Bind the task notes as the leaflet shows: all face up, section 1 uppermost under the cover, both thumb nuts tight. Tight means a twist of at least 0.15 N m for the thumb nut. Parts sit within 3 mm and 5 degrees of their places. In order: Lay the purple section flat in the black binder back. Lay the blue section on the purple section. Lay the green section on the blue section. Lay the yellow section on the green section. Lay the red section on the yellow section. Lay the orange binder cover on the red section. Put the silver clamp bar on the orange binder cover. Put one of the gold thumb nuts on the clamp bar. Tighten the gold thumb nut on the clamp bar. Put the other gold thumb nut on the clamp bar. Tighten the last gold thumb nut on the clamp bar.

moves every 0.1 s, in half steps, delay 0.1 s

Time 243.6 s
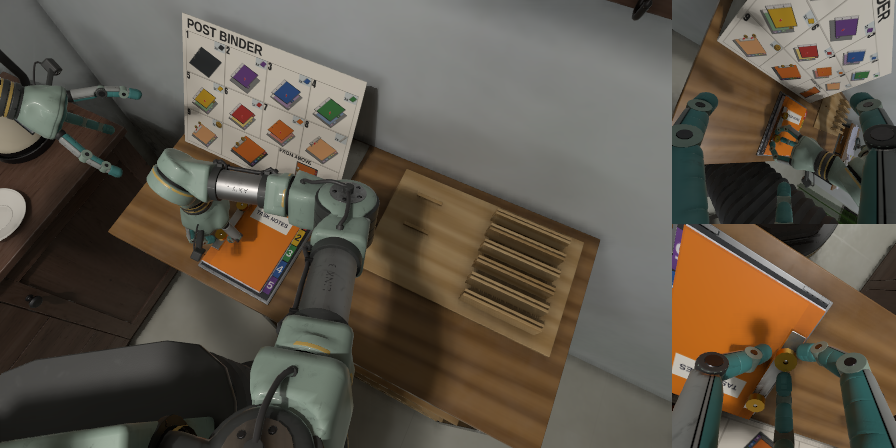C567 R434703331501600499412501548031t500476646i520512646m480512646e500640310 L394657364570571512557435550142t500582647i571459647m429459647e328617290

R502496498500376500500
R502498498498358500500
R502498498498352502500
R502498498498352502500
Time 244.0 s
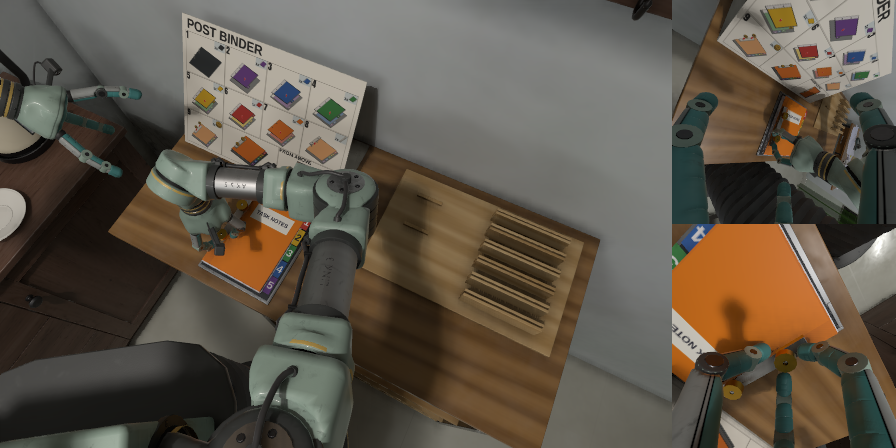C567 R434703331501600500400501496033t500475647i521512646m479512646e501635313 L394657364570571512557435550142t500582647i571459647m429459647e328617290

R502498498498352502500
R502496498498350500500
R500496498498350500500
R500496498498350500500
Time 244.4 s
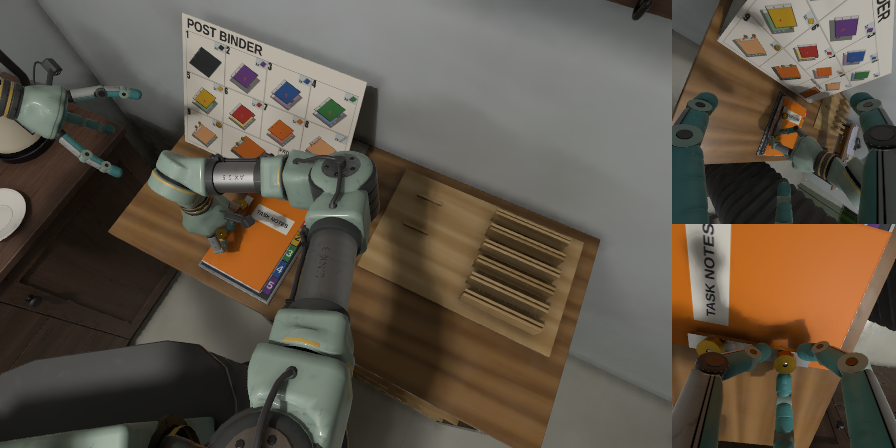C567 R434703331501600499434500425033t500475647i521512646m479512646e500628316 L394657364570571512557435550142t500582647i571459647m429459647e328617290

R500498498498350502500
R500498498498350502500
R502498498498350502500
R502496498500350502500
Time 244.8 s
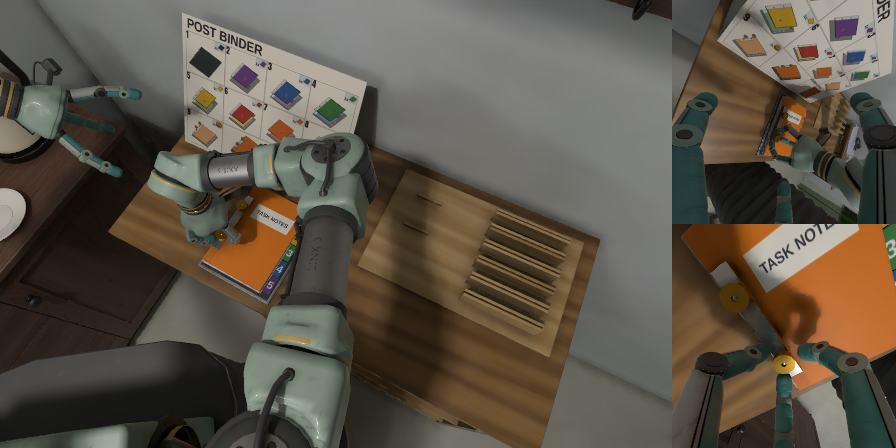C567 R434703331501600499499499400033t500475647i521512646m479512646e499621318 L394657364570571512557435550142t500582647i571459647m429459647e328617290

R502496498500350502500
R502496496500350500500
R502496496498350500500
R500498496498350500500
